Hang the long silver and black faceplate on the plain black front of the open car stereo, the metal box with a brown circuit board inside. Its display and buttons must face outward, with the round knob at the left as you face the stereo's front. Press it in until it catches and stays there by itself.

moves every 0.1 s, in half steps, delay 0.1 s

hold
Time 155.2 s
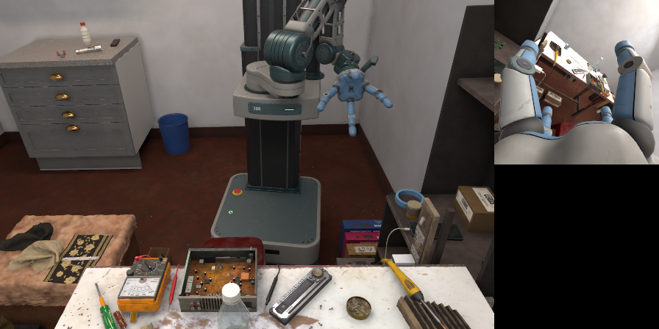C532 R571610499488516402401507513160t500407658i593500658m500593658r407500658e564540573

Ri503500499r497500499
Ri511500495r489500495
Ri518500490r482500490
Ri521500487r479500487
hold
Ri513500491r487500491
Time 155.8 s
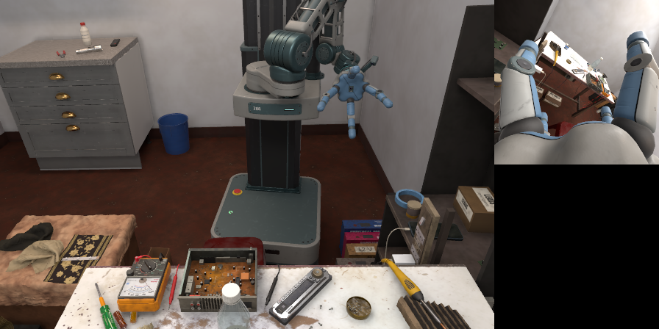C532 R571610499488516402401507513160t500407658i614500646m500593658r386500646e564540573

Ri508500494r492500494
Ri507500494r493500494
Rt500501500i504500496m500499500r496500496
R498502497500502497500t500512500m500488500
R497504493501502492500
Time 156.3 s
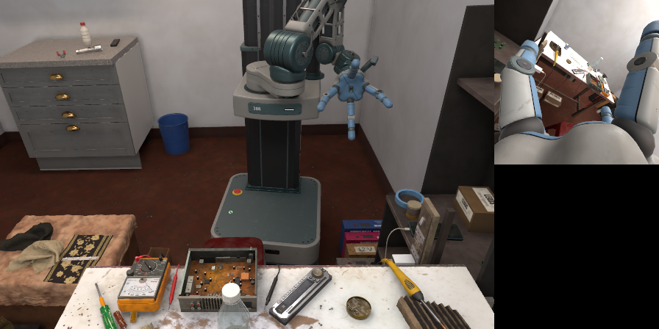C532 R571611499488516402401508513160t500410658i623500639m500591658r377500639e564540573

R492508483502506480500t500511500m500489500
R488512476505510468500t500510499m500490499
R484516467506514459500t500511500m500490500
R482520461507516454500t500511500m500489500
R480520459507516451500t500512500m500489500
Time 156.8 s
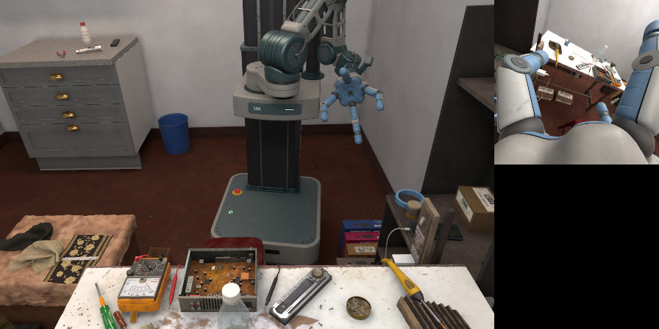C532 R567614492484524404409535524125t500429658i624500638m500573658r376500638e562539565

R480520459507518451500t500511500m500489500
R480520459505518452500t500511500m500489500
R479520458505520452500t500512500m500489500
R479520458507520454500t500512500m500489500e474494449
R481520457507522454500t500512500m500489500e470496447
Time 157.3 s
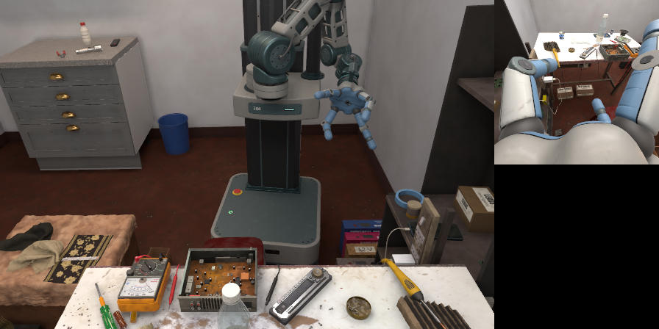C532 R562620482480536409438567540092t500447658i624500638m500557658r376500638e557537552

R481520457505524455500t500512500m500488500
R481518457504524453500t500512500m500488500
R482518455502526455500t500506500m500487500
R482518455503528456500t500505500m500494500
R482520455505528458500m500494500
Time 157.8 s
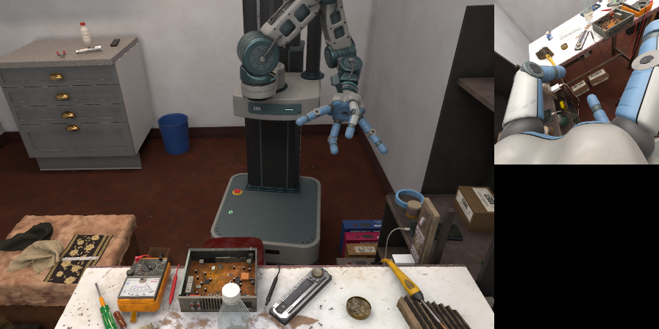C532 R557626470477548415481583552061t500461658i624500638m500541658r376500638e551536539

R482518455503528456500t500504499i500500501m500495499
R481518454502530458500t500508497i497500503m500488496r502500502
R481518454502532458500t500501500i501500500m500498500r500500499
R482518453502532460500t500498501
R482518453502532460500i501500499
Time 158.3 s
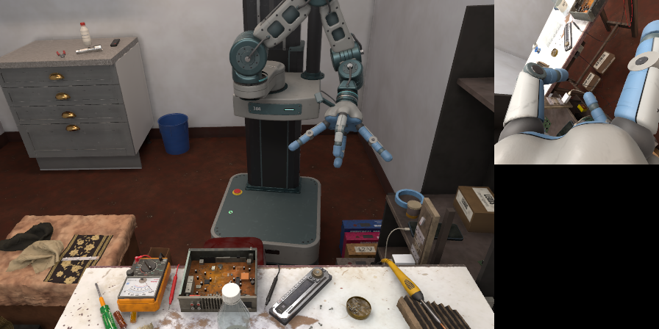C532 R552631458474558423528581552051t500465657i624500638m500535657r377500639e545535528

R484518451502534460500
R481518451501536463500m500501500
R483516450501536463500
R484516448501538463500
R483516447500538464500
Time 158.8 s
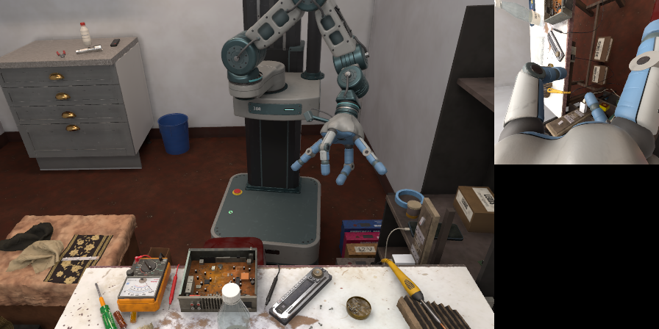C532 R548636445472568433568564536055t500463658i624500638m500537658r376500638e539536516

R483516447499538467500e473518460
R483516447499540467500e474520462
R482516445499542467500e483518457
R483518444501542469500e488514453
R485516443500542472500e485522456
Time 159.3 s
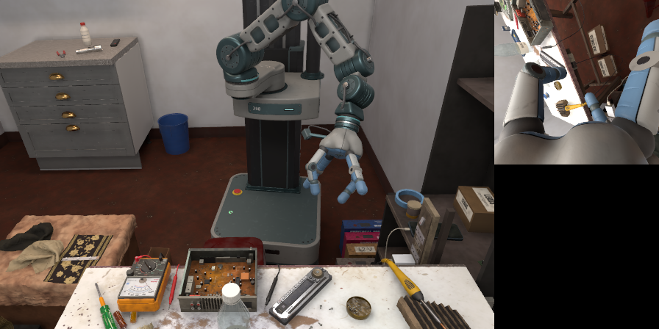C532 R543641431470577444592540505055t500463658i624500638m500537658r376500638e534541505

R484512441499542473500e488522456
R482516440497544471500e493528449
R487520436499544473500e491534451
R483512434497546474500
R482516433497546477500
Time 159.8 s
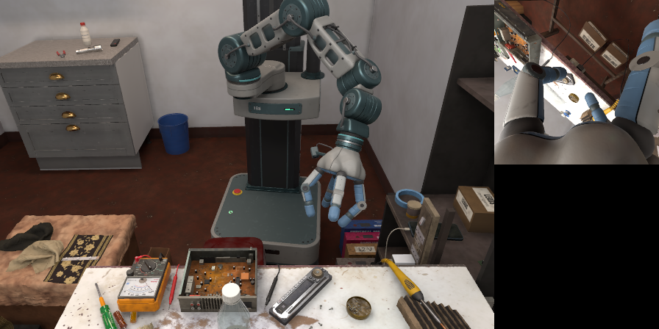C532 R539645416468584455592517466055t500463658i624500638m500537658r376500638e532549492

R487518426498546478500
R484516423499544480500
R484514423498540481500
R488512438497532487500
R493506459497520493500
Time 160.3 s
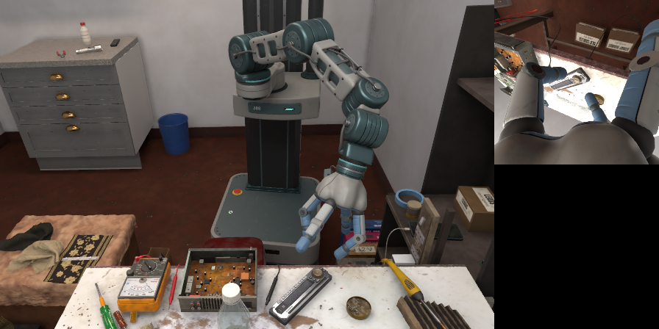C532 R535649397468589467575502434055t500463658i624500638m500537658r376500638e534562478

R495502478498510497500
R496500488498504497500
hold
hold
R500498500500500500500
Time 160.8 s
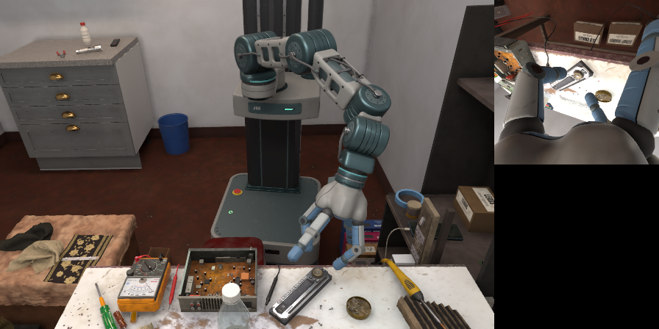C532 R535649394468589467571500430055t500463658i624500638m500537658r376500638e535565476

hold
R500500500
R500502500
R496508495
R493516491
R488528484
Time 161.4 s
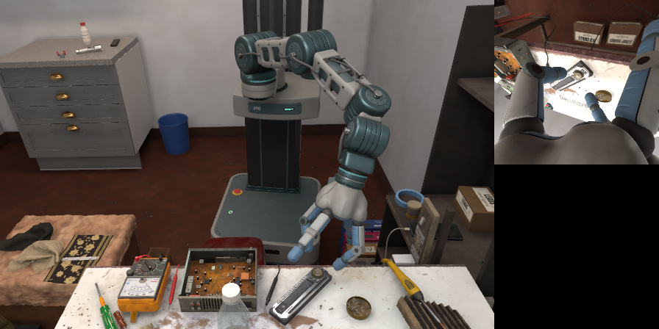C532 R534650393468589468571500430055t500463658i624500638m500537658r376500638e535566475

R484536480
R486536483
R491530489t500508500m500493500
R495522494t500512500m500488500
R498518497t500513500m500488500
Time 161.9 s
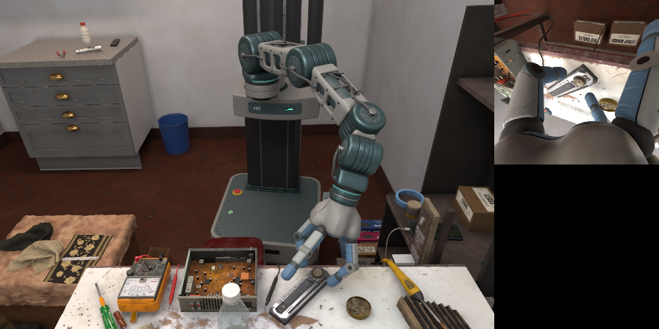C532 R531659390468589468571500430048t500467658i624500638m500534658r376500638e535574472

R499510498t500503499m500496499
Rt500505497i497500503m500492496r502500502
Rt500508496i493500506m500486494r505500505
Rt500510496m500485494r507500506
R499502506500494500500i493500505r507500506
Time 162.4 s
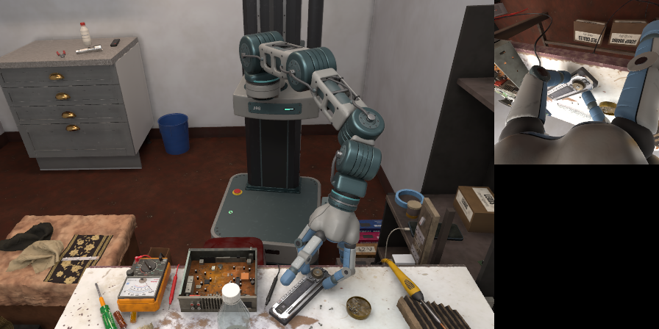C532 R531660389468589467571500430035t500473657i620500642m500527657r379500641e535574472

R497502512500488500500i493500505r507500506
R493502521500478500500i493500505r507500505e466470515
R491502527503470500500i493500505r506500505
R491502533503464500500i493500505r505500504
R490502536502462499500i493500504r506500504
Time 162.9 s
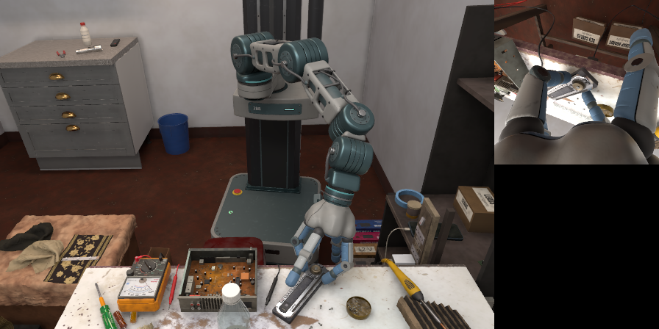C532 R530660393474589463582500443035t500474657i610500649m500527657r388500648e526566476

R492502537502462499500i493500504r502500502
R490502536502462499500
R492502535502462499500i494500503r501500500
R492502535502464499500i495500503r499500500
R492502535502464499500
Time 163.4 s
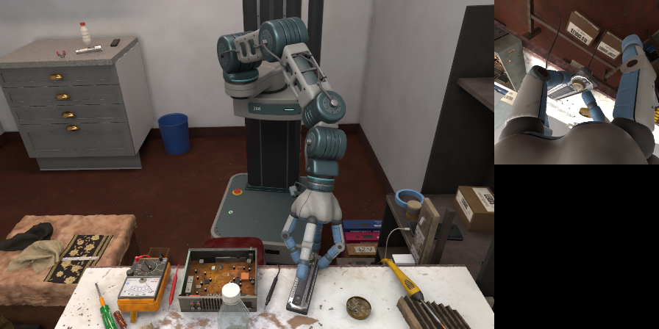C532 R528660402488589456597500474035t500474657i601500654m500527657r392500651e515556483

R494502531500466500500i497500501r503500502
R493500521500474500500i499500500r501500500
R496500514503484500500t500506498m500490496r499500500
Rt500502499i501500500m500497499
R500500503500498500500t500499500m500501500
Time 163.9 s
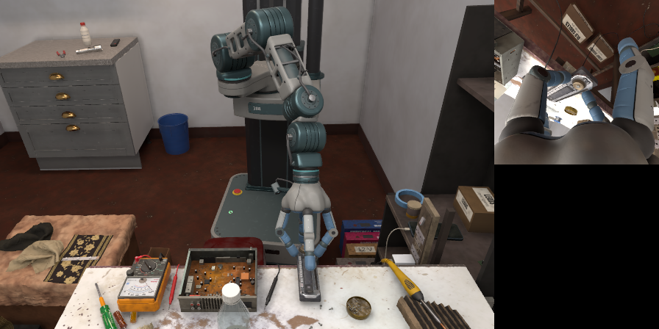C532 R527660408498590456600500496035t500474657i598500656m500528657r392500651e510552486

Rt500497500m500503500
Rt500494500i502500499m500505500r499500500
Rt500491500i513500492m500509500r493500495
Rt500493500i515500491m500506500r490500492
Ri515500491
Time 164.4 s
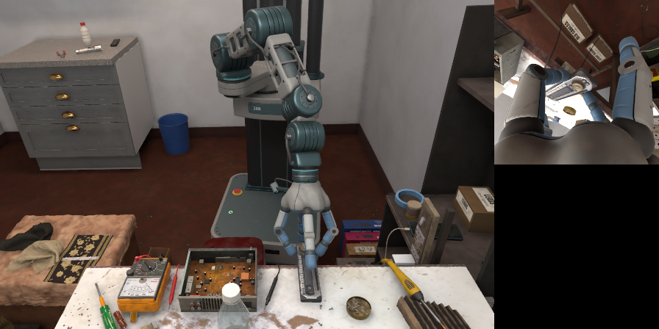C532 R527660409499589455600500497050t500466657i605500652m500534657r388500648e510552486

R500500497i514500490r491500492
R500502490i511500491
R499504483r495500496
R499508480502500499500
R499508483i502500498
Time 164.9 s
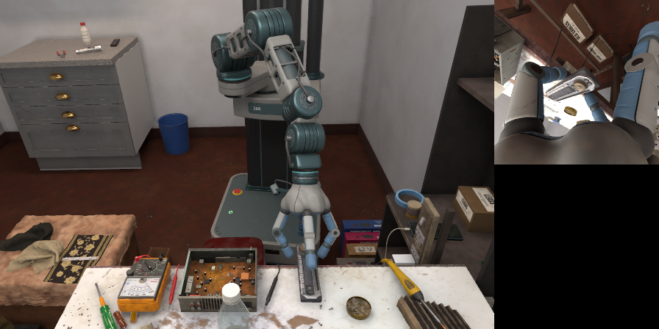C532 R527661406499589455600500497054t500463657i622500640m500536657r377500639e510554484

R500506490
R500502497i501500499
Ri501500499
hold
hold
Rt500511500m500489500
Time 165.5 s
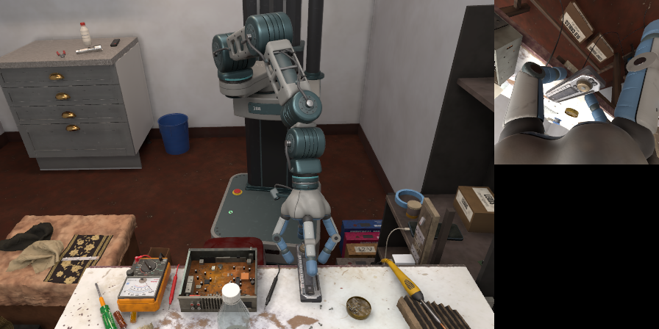C532 R527662404499590456600500497054t500463657i624500638m500536657r376500639e510555483

hold
Rt500511500m500489500
Rt500501499m500497498
Rt500508495i498500502m500484492r502500502
R500500500501500502500t500516491i494500505m500472485r505500505
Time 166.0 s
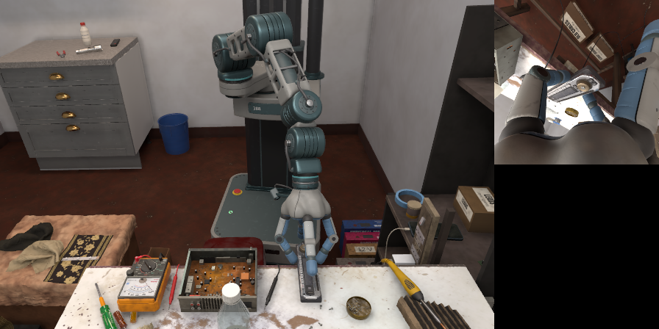C532 R527662404499590456600500497038t500471657i623500639m500528657r377500639e510555483

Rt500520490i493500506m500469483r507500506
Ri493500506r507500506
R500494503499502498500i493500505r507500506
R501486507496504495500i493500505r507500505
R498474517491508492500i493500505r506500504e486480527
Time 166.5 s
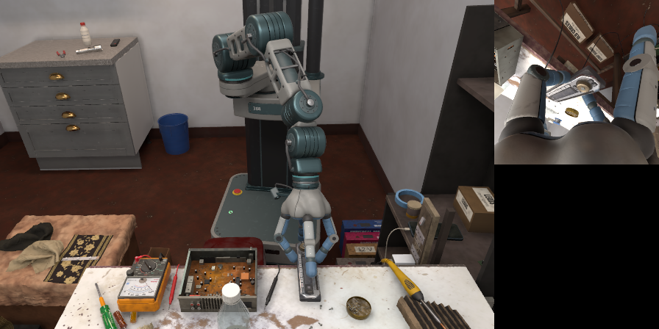C532 R527661405499589455600499495036t500473656i613500647m500528657r386500647e510554484

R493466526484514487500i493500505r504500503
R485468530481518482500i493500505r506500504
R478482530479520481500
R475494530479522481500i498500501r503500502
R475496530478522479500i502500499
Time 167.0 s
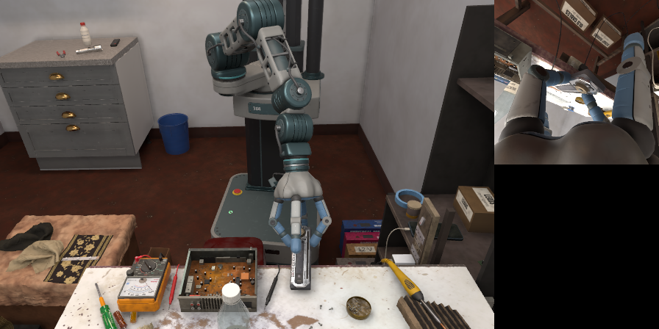C532 R523655412503581441597482481034t500474655i605500653m500527656r394500652e504548494

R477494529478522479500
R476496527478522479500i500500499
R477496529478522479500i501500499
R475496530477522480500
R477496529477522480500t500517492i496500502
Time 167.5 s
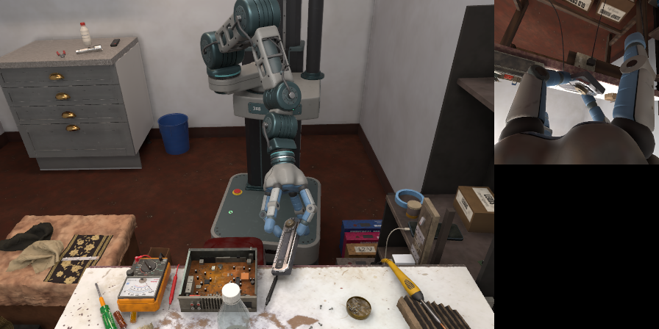C532 R517653419504566425586459468034t500474655i607500651m500527656r393500652e504548501

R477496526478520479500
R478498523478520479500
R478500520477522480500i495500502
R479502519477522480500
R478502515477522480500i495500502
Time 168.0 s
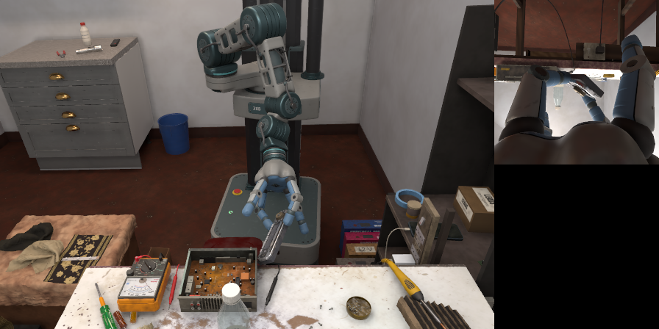C532 R511652425499547412568436465034t500474655i600500654m500527656r393500652e509556506

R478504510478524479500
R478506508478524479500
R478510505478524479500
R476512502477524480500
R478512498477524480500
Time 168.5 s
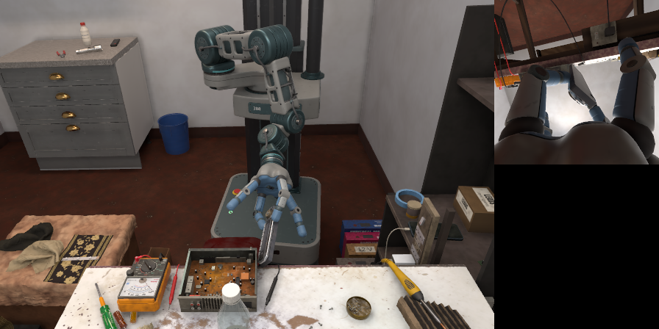C532 R506653426489531406549419468034t500473656i598500655m500526656r393500652e513573512

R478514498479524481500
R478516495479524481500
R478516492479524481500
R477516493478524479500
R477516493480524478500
